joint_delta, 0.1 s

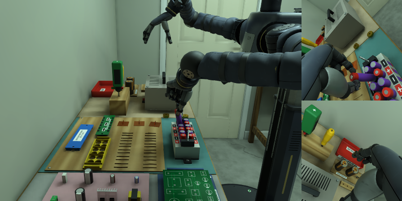R joints 100 47 -71 121 -106 98 -110, 484 -156 287, 0 0 -100, 100 0 0, 96, tips 15 -12 123, 21 106 124, 4 106 125, -13 107 122, -28 104 102. L joints 70 87 -77 123 119 -52 -66, 398 264 112, 19 -10 -98, -6 99 -11, 6, tips 14 -32 124, 16 -62 126, 7 -44 67, -10 -42 60, -22 -40 54. Torso joints 687. Base. Camera 443 1026 430, 6 -93 -35, -100 -6 1

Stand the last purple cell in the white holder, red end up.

L490500494501496512493494t501495499i501505499m500500500r500500499l500500500 B500500500
